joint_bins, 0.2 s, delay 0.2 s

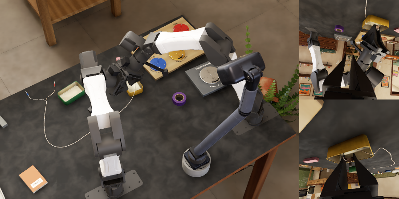R joints 39 34 84 33 76 -28, 431 31 31, 21 49 -85, -94 34 -3, 21. L joints 16 -11 114 49 39 -58, 319 115 171, 8 -83 -55, 100 7 4, 15. Camera -672 563 1595, 51 -29 -81, -49 -87 0

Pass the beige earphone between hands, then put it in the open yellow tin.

128 128 128 127 128 128 55 128 128 128 128 128 128 52
